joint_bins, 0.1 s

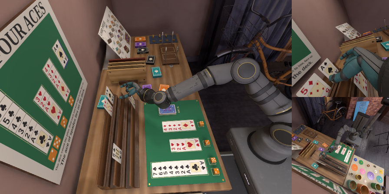R joints 56 57 53 86 34 -45 12, 679 -269 969, 95 0 -32, 0 -100 0, 40, tips 13 3 104, 12 75 105, 5 36 63. Torso joints 495. Base. Camera 560 235 1524, 1 -64 -77, -100 4 -4

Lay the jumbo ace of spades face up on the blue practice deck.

124 134 128 118 122 130 133 127 128 128 128 128 128 128 128 128 128 128 128 128 128
